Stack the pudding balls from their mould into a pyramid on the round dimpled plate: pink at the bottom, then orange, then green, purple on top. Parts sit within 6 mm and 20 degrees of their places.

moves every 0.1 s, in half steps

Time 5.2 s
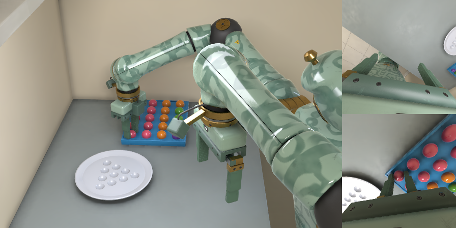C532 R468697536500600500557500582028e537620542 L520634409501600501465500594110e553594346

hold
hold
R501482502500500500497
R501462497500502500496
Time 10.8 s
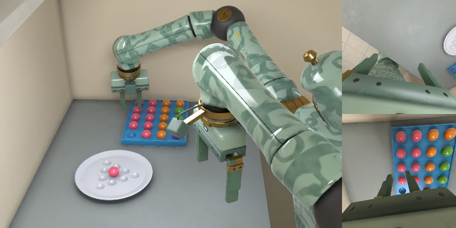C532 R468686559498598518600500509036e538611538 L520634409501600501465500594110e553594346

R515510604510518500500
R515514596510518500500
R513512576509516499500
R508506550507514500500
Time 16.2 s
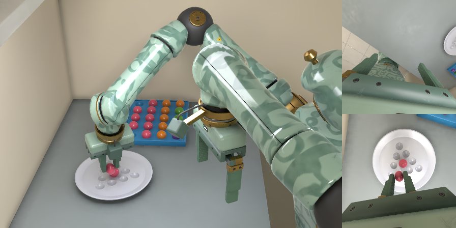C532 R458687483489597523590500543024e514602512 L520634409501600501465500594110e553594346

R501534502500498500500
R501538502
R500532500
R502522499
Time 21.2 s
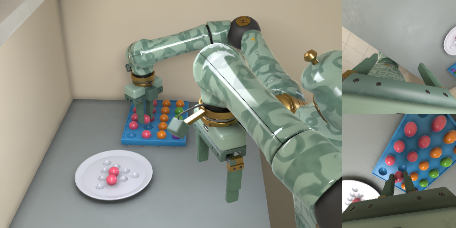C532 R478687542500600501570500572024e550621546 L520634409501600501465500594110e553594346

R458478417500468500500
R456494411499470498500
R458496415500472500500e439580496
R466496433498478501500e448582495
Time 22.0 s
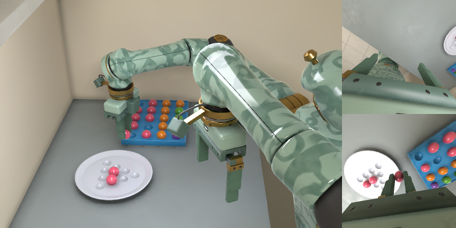C532 R465684516500600500543500590024e532632543 L520634409501600501465500594110e553594346

R486496469500490500500
R480498460498488501500
R469498437498480501500
R460502416500472500500
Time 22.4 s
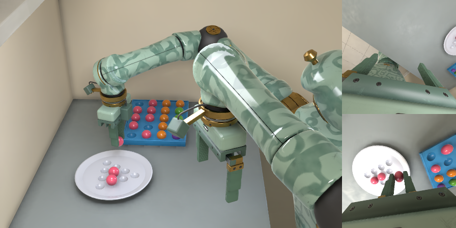C532 R460684506500600500533500594024e526622536 L520634409501600500465500594110e553594346

R458508410500468500500
R462512420497470499500
R472510442498474501500
R483506465498480501500
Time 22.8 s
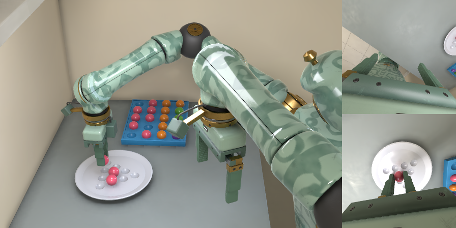C532 R452687489501600501512499599024e514616523 L520635409501600501465500594110e553594346

R493500486
hold
hold
hold
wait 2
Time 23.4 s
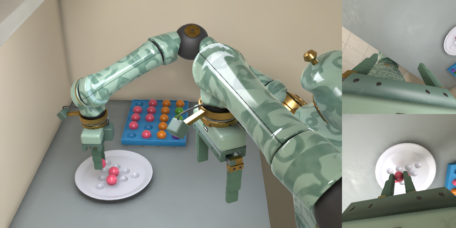C532 R451687487500600500508500600024e513616522 L520634409501600501465500594110e553594346

R504498502
hold
hold
hold
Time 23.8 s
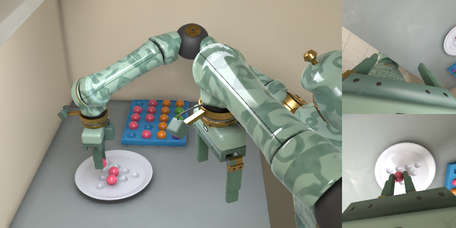C532 R452687487500600500508500600024e513616522 L520634409501600501465500594110e553594346

R500518500
R499536498
R501540497498498501500
R502532499
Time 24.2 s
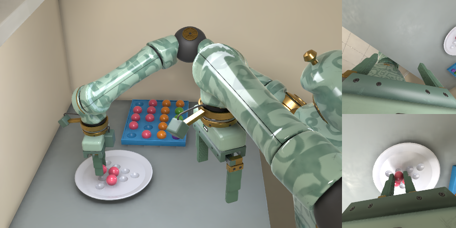C532 R451693487500600500507500600024e512618522 L520635409501600501465500594110e553594346

R503522501
R501512502500500500512
R500504500
hold
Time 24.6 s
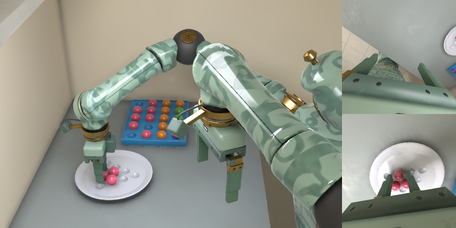C532 R451697487500600500507500600036e511620522 L520634409501600501465500594110e553594346

hold
hold
hold
R502484499e503502505
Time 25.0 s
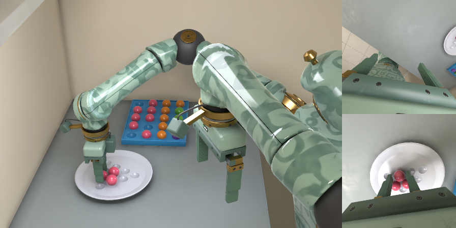C532 R451696487500600500507500600036e511620522 L520634409501600501465500594110e553594346

R502466503
R506448520
R513440540
R521460566
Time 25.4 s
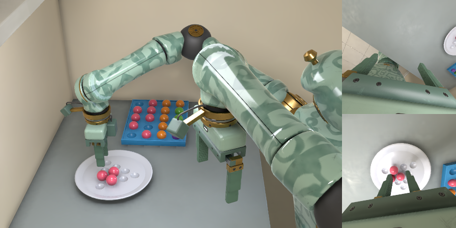C532 R453686493500600499507501600036e515618526 L520634409501600501465500594110e553594346

R528484587502502499500
R530498596
R529502599
R529504599e549572551
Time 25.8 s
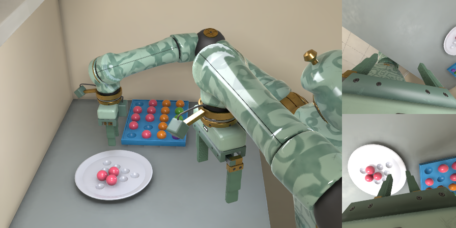C532 R459685514500600499508501600036e526626537 L520634409501600501465500594110e553594346

R531506598503500501500e547586543
R530508601
R530508596
R529512592
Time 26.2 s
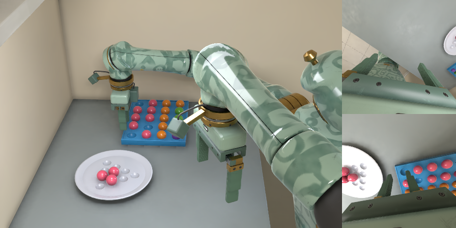C532 R465687535499600499508501600036e534647545 L520634409501600501465500594110e553594346

R527516588502502499500
R522514567
R516508545
R509502523
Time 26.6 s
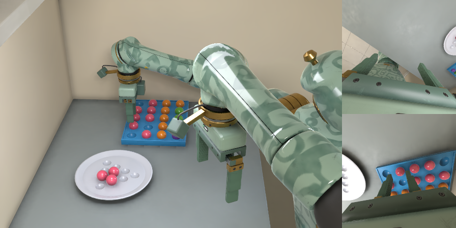C532 R469689547500600499508501600036e537658545 L520634409501600501465500594110e553594346

hold
hold
hold
hold
R503516498
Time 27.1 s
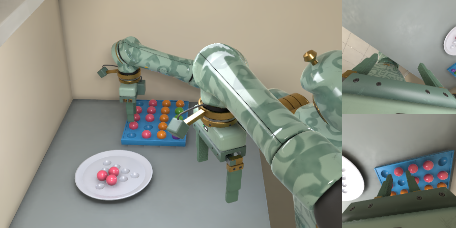C532 R469690548500600500508500600036e537658545 L520634409501600501465500594110e553594346

R505532497
R505536497
R502528499500498500497
R500518500
